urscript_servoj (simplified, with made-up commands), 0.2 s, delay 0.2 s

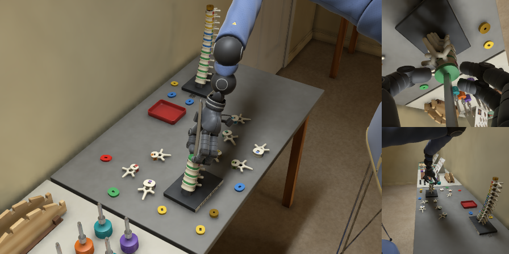R joints 107 39 -117 123 -46 -13 57, 705 -53 140, 29 34 -89, -41 89 20, 41, tips 0 -33 159, 15 31 160, -15 31 160. Torso joints 618. Base. Camera 597 1093 1183, 8 -78 -62, -99 -11 0
servoj([1.8603, 0.6753, -2.0507, 2.1492, -0.8093, -0.2197, 0.9991])
rq_move(186)
set_thumb([0.000, -0.033, 0.159])
set_index([0.015, 0.031, 0.160])
set_middle([-0.015, 0.031, 0.160])
set_torso([0.618])
set_base([0.000, 0.000, 0.0000])

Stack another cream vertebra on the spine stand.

servoj([1.9445, 0.7542, -2.0464, 2.2198, -0.8503, -0.1198, 0.9556])
rq_move(175)
set_thumb([0.000, -0.036, 0.159])
set_index([0.015, 0.035, 0.160])
set_middle([-0.015, 0.034, 0.160])
set_torso([0.617])
set_base([0.000, 0.000, -0.0002])
